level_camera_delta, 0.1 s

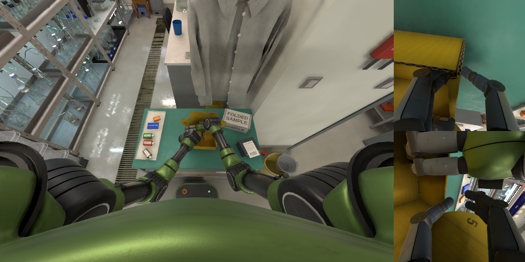R -64 854 434, -87 49 6, -48 -83 -28, 20, tips 0 -19 146, 12 18 147, -12 18 147. L -67 942 387, 12 95 27, -99 10 7, 3, tips 0 9 142, 12 -11 144, -12 -11 145. Base. Head 0 63. Camera 967, 0 89 45, 100 0 0

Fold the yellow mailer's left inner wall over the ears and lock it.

R501516500500500500499t500500500i500500500m500500500 L500502500501500500497t500482491i500515495m500519489 B500500500 E500500
